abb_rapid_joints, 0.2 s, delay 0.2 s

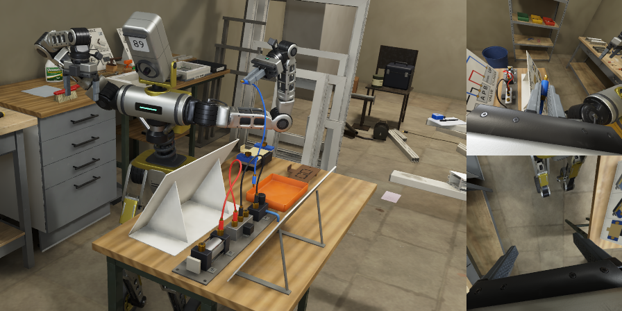R joints 153 44 -108 109 -40 103 -115, 295 -173 370, 0 0 -100, 2 100 0, 110. L joints 104 120 -21 104 -35 107 -4, 115 401 474, 78 -42 -47, -48 -88 0, 13. Torso joints 409. Base. Camera 1764 900 865, -88 -29 -37, -34 94 7
T_ROB_R: MoveAbsJ [152.7,44.2,-107.7,109.1,-39.8,102.5,-115.4], vmax, fine, tool0;
T_ROB_R: g_MoveTo 110.0;
T_ROB_L: MoveAbsJ [103.6,120.3,-20.8,104.2,-34.7,106.8,-3.6], vmax, fine, tool0;
T_ROB_L: g_MoveTo 13.5;
Set_torso [409.2];
Set_base [0.0,0.0,0.0];

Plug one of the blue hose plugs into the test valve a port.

T_ROB_R: MoveAbsJ [152.3,43.8,-107.5,108.7,-39.9,102.4,-115.8], vmax, fine, tool0;
T_ROB_L: MoveAbsJ [103.2,121.6,-19.1,103.3,-34.3,108.5,-3.1], vmax, fine, tool0;
T_ROB_L: g_MoveTo 0.0;
Set_base [4.1,0.0,-0.6];
